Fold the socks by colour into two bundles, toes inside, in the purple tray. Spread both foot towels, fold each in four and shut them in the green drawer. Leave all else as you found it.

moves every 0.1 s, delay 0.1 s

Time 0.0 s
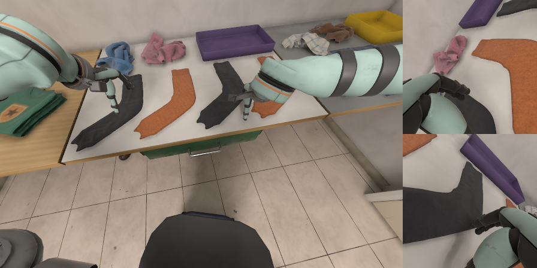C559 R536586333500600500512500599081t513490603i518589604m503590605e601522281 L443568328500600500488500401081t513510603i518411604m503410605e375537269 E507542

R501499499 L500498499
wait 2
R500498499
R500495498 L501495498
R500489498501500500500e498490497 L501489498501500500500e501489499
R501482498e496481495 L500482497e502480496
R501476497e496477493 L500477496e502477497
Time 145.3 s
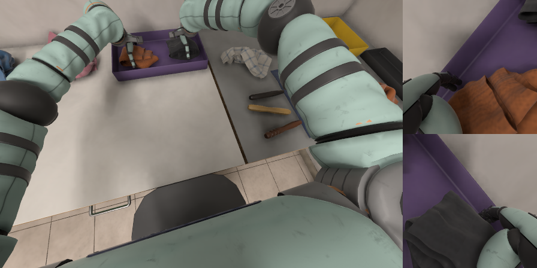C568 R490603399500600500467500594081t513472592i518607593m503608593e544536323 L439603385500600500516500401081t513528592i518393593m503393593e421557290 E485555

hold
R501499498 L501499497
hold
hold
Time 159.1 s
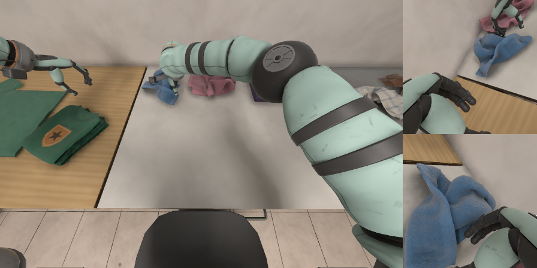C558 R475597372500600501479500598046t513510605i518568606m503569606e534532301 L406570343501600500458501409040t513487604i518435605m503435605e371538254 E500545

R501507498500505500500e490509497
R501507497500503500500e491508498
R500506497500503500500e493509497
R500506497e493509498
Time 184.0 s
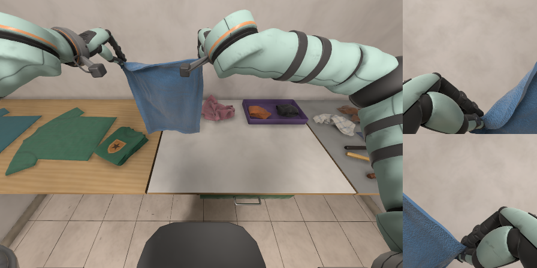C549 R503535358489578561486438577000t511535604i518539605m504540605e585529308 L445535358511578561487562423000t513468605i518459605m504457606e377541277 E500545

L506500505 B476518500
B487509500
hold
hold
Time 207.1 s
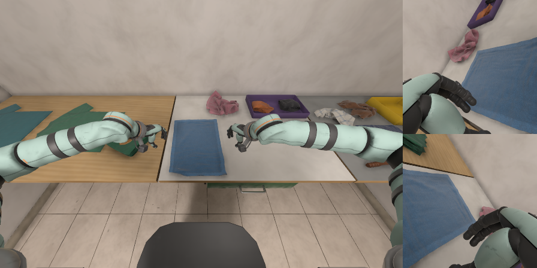C549 R537605345497600506459493591037t513514604i518564605m503564605e616553290 L458605344502600504448504415037t513486604i518436605m504436605e382562283 E500545

R512469532498496499500 L492469532499505501500
R512470532498496499500 L492470532499505501500
R512472531498496499500 L493472530499505501500
R511474529499496499500 L493474528499504501500
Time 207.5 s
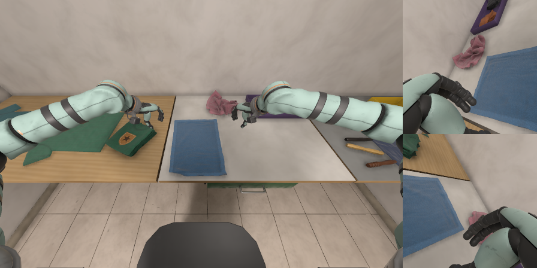C549 R543592359498600502453497588037t513514604i518564605m503564605e613545293 L454592358501600501441502419037t513486604i518436605m504436605e387555290 E500545

R509476526499497499500 L494476525499504501500
R508479521499497499500 L495480521500503501500
R505487511 L498487511
L499495502
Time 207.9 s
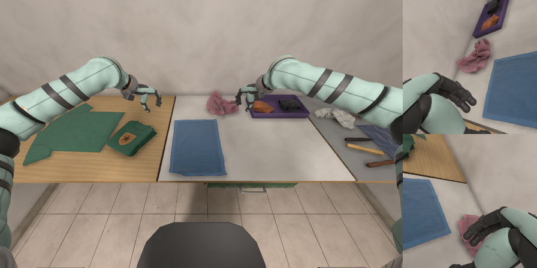C549 R547583370499600500449500586037t513514604i518564605m503564605e609543296 L452583369500600500437500422037t513486604i518436605m504436605e392552295 E500545

L500498498500500500500
hold
R500499499
hold
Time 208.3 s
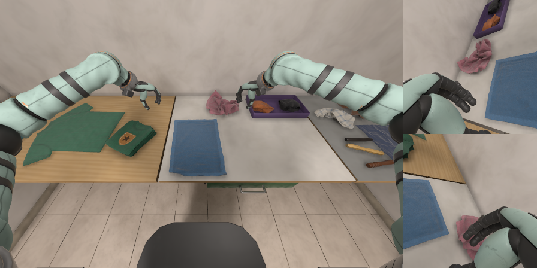C549 R547583370500600500449500586037t513514604i518564605m503564605e609543296 L452583369500600500437500422037t513486604i518436605m504436605e392552295 E500545

B504495500
B512485500
B520475500
B526467501
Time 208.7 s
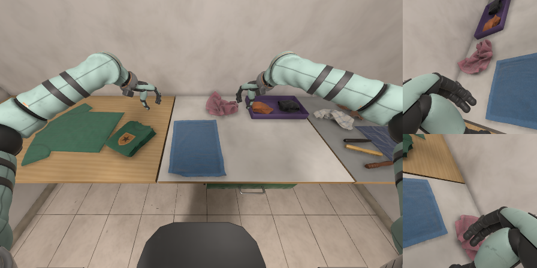C549 R548582371500600501449500586037t513514604i518564605m503564605e614543299 L453583370501600500437501422037t513486604i518436605m504436605e397552299 E500545

B532460501
R504500501 B536454500
B537452500
B537452500
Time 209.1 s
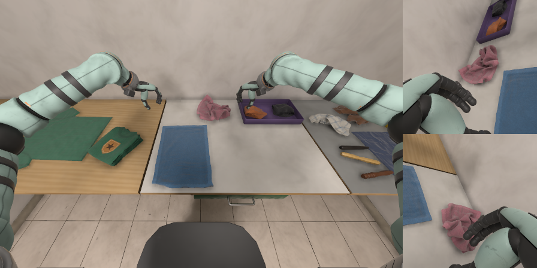C549 R547583370500600500449500586037t513514604i518564605m503564605e612543298 L452583369500600499437500422037t513486604i518436605m504436605e395552297 E500545

B536455500
B532460501
B527466501
B520474500
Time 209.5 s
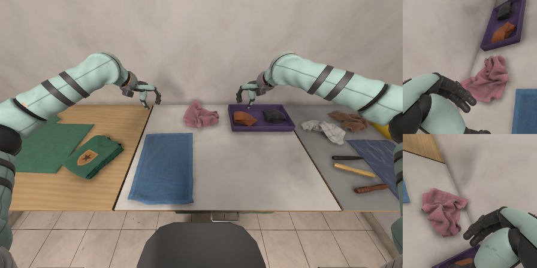C549 R547583370499600500449500586037t513514604i518564605m503564605e610543296 L452583368500600499437499422037t513486604i518436605m504436605e392552295 E500545

B512484500
hold
hold
hold
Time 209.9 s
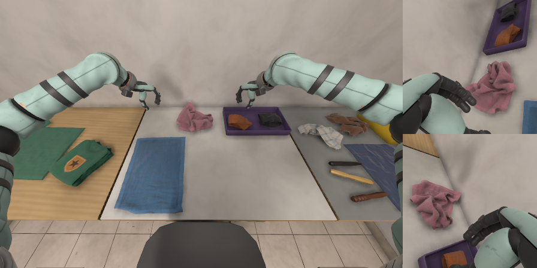C549 R546583369499600500449500586037t513514604i518564605m503564605e608542294 L451583368500600499437499422037t513486604i518436605m504436605e389552293 E500545

hold
hold
hold
hold
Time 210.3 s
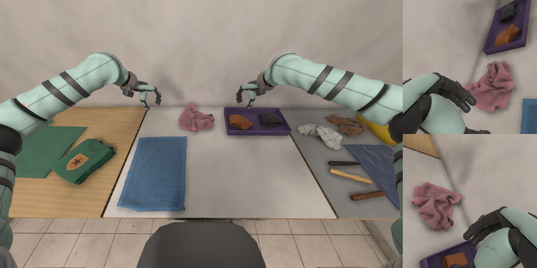C549 R547583370500600500449500586037t513514604i518564605m503564605e610543296 L452583369500600500437500422037t513486604i518436605m504436605e392552295 E500545

hold
hold
hold
R500499499 L500499499
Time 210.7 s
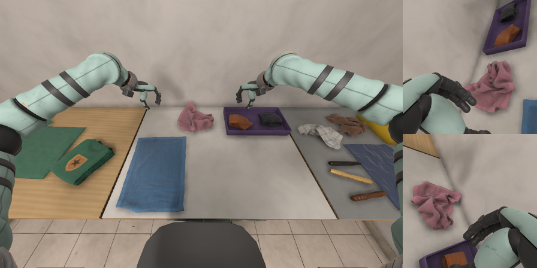C549 R547583370500600500449500586037t513514604i518564605m503564605e609543296 L452583369500600500437500422037t513486604i518436605m504436605e392552295 E500545

R500504500e499508502 L501504500e502506502
R501511500e499517504 L501511500e500513503
R501518500e501524505 L500517500e499519504
R500522500499500500500e501528505 L500522500e498524505
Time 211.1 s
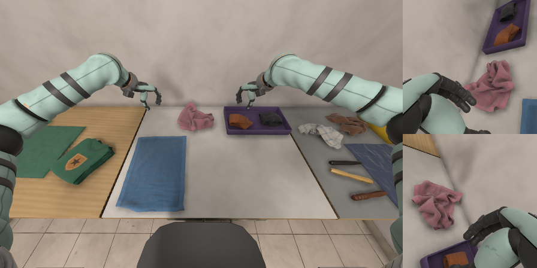C550 R547584369500600500449500586037t513514604i518564605m503564605e610546296 L452584368500600499437500422037t513486604i518436605m504436605e391554295 E500545

R499525499e502529505 L500525499499500500500e498526504
R499524498e502528505 L499524499e498525504
R500520499e502525505 L500520499e498522504
R500518498e502524505 L501518498e498521504
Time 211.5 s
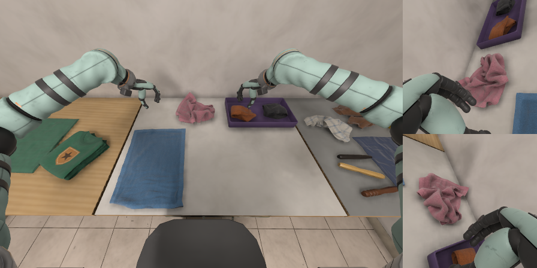C552 R547585364500600499449501586037t513514604i518564605m503564605e611547292 L452585363500600498437499422037t513486604i518436605m504436605e390553291 E500545

R500518498e502523505 L500517498e498521504
R500516499e502521505 L500516499e498519505
R501517499e502522505 L500518499e497520505
R500517499e502523506 L500517499e497521505
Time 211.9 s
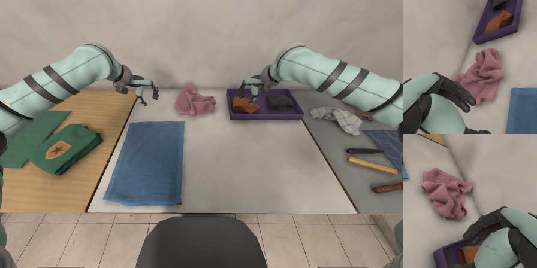C554 R547583360500600499449501586037t513514604i518564605m503564605e613547289 L452583359500600499437499422037t513486604i518436605m504436605e388552288 E500545

R500517499e502523506 L500517499e497521505
R500516498e503523506 L501517498e497521505
R500515498e503522506 L500515498e497520505
R500511498e503520506 L500510498501500500500e497518505
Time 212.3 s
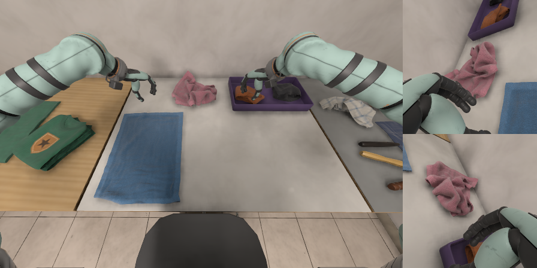C557 R547581354500600499449501586037t513514604i518564605m503564605e615545285 L452581352500600499437499422037t513486604i518436605m504436605e386550284 E500545

R500504498501500500500e502514505 L500504498e498511504
R500498498 L500499498
L500497497
hold
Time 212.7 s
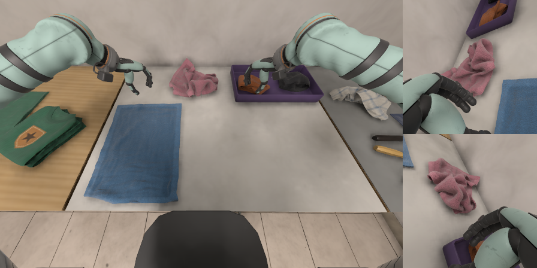C559 R547576349500600500449500586037t513514604i518564605m503564605e615541282 L452576348500600500437500422037t513486604i518436605m504436605e385545280 E500545

L500500499
hold
L502501503500501500500t500498500i500501500m500501500
L506504508500503500500t500494499i500504499m500503499
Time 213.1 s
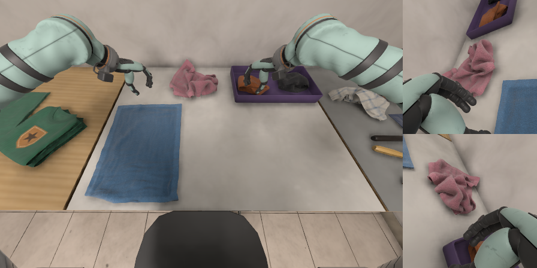C558 R547576350500600500449500586037t513514604i518564605m503564605e615542282 L452576349500600499437500423037t513486604i518436605m504436605e385546281 E500545

L510506514500504500500t500499500i500501500m500501500
L513507519501505500500
L514508521501506500500m500499500
L515509522500506500500
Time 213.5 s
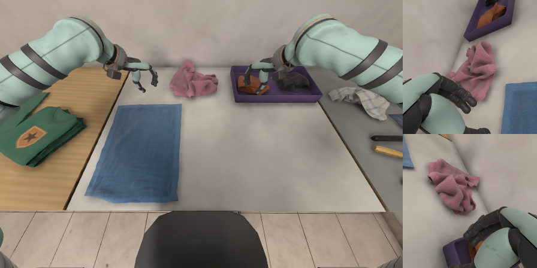C558 R547576350500600500449500586037t513514604i518564605m503564605e615542282 L457579356500600500431500427034t513484604i518437605m504438605e392550288 E500545

L516509523501506500500
L516510523501506500500
L515511523501505500500
L514512521501505500500
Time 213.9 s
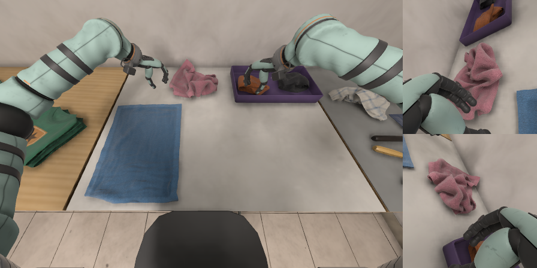C558 R547576350500600500449500586037t513514604i518564605m503564605e615542282 L464584367500600499425500434035t513485604i518437605m504437605e404554296 E500545

L514514519501505500500
L513518518501504500500
L512522517501503500500
L511523515501503500500
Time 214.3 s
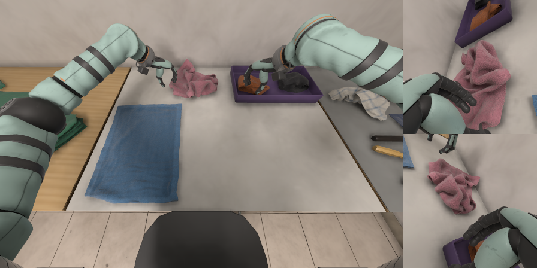C558 R547576350500600500449500586037t513514604i518564605m503564605e615542282 L470592376500600499420500439035t513485604i518437605m504437605e416558301 E500545

L508519511501503500500
L504509505
hold
hold
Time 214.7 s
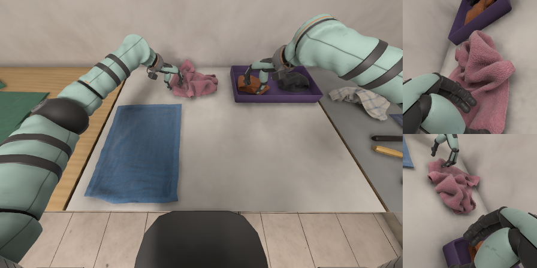C558 R547576350500600500449500586037t513514604i518564605m503564605e615542282 L473599380500600500418500442035t513485604i518437605m504437605e421560302 E500545

hold
hold
L499502498
L499505498
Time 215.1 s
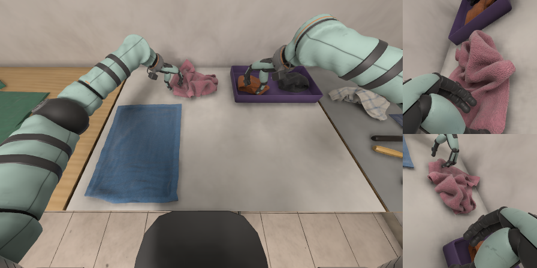C558 R547576350500600500449500586037t513514604i518564605m503564605e615542282 L473599380500600500418500442035t513485604i518437605m504437605e421560302 E500545

L498506497501500499500
L498507497
L497508497501501499500
L498508497
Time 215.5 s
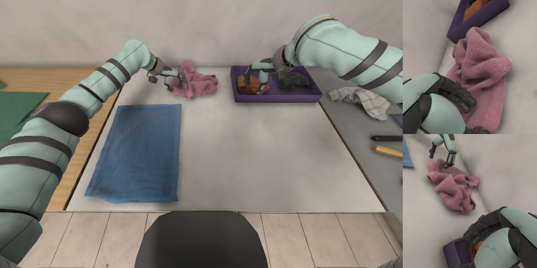C558 R547576350500600500449500586037t513514604i518564605m503564605e615542282 L472603380501600501418501442035t513485604i518437605m504437605e420563301 E500545

L498506497501500499500
L498505497
L499503498
hold
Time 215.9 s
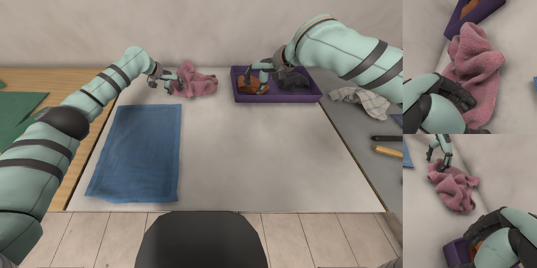C558 R547576350500600500449500586037t513514604i518564605m503564605e615542282 L472606379502600502418503443035t513485604i518437605m504437605e419565301 E500545

hold
Lt500497500i500503500m500502500
Lt500495500i500505500m500504500
hold
Lt500496500i500505500m500504500
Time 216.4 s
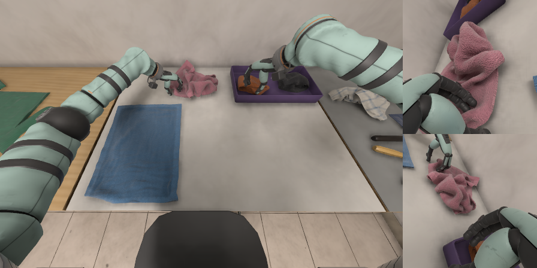C558 R547577350500600500449500586037t513514604i518564605m503564605e615542282 L472606379502600502418503443030t513482604i518439605m504439605e419565301 E500545

L500499499t500496500i500505500m500504500
Lt500496500i500505500m500504500
Lt500496500i500505500m500504500
L500500499499500501500t500496500i500506500m500504500
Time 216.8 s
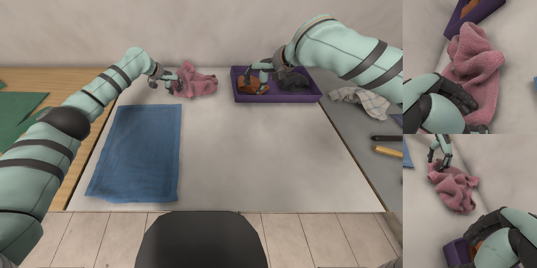C558 R547577350500600500449500586037t513514604i518564605m503564605e615542282 L472606379502600502418503443021t513477604i518444605m504444605e420565301 E500545

Lt500496500i500506500m500504500
Lt500496500i500506500m500504501
L499500499t500496500i500506499m500504500
Lt500496500i500507499m500505500
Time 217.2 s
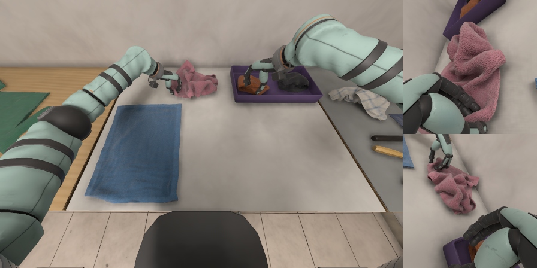C558 R547577350500600500449500586037t513514604i518564605m503564605e615542282 L472606380502600501418502443011t513473604i518450606m504448605e420564301 E500545

Lt500496500i500506500m500505500
Lt500495500i500505500m500505500
Lt500494500i500506499m500505500
Lt500493499i500507498m500505500
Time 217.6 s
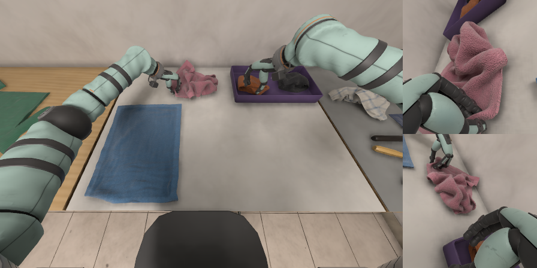C558 R547577350500600500449500586037t513514604i518564605m503564605e615542282 L472606380502600501418502443005t513472605i518455606m504453605e421564301 E500545

Lt500497499i500503499m500506500
Lm500504499
Lt501479493i498512495m500506497
Lt503464483i497522489m501510493
L499499498t506455472i497529483m501514491
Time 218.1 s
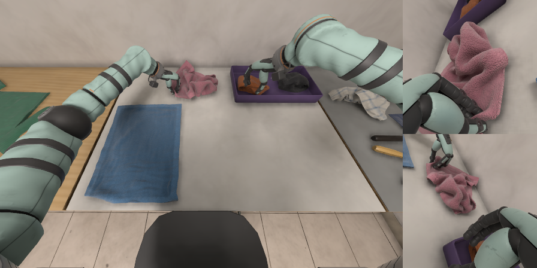C558 R547577350500600500449500586037t513514604i518564605m503564605e615542282 L472606380502600501418502443002t513471605i517456606m503456606e421564301 E500545

L498494497500499500500
L496489496501497499500
L495486496501496498500i497529482
L495484496501496498500
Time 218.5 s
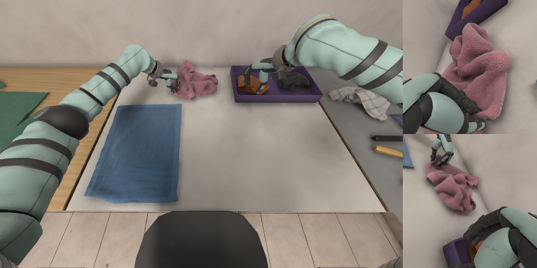C558 R547577350500600500449500586037t513514604i518564605m503564605e615542282 L471603379502600502420503440001t513469605i518456606m504456605e417563300 E500545

L495483496501496499500i497530482
L496485496501497499500
L497487497501497498500
L497490497
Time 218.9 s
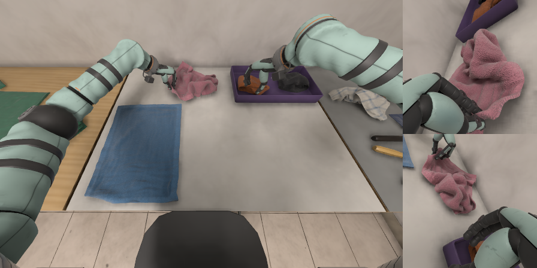C558 R547576350500600500449500586037t513514604i518564605m503564605e615542282 L469597378504600504423506436001t513469605i518456606m504456605e413561299 E500545

L498494498
L500497499500499500500
hold
hold
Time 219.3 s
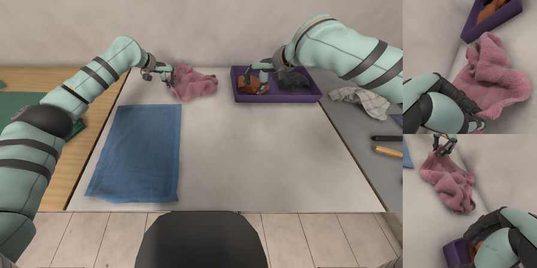C558 R547577350500600500449500586037t513514604i518564605m503564605e615542282 L469595378505600504425506435001t513469605i518456606m504456605e412561299 E500545

hold
R497499500 L490495497501499499500
R495500501 L481492496502497499500
R493500502 L475490496502496498500
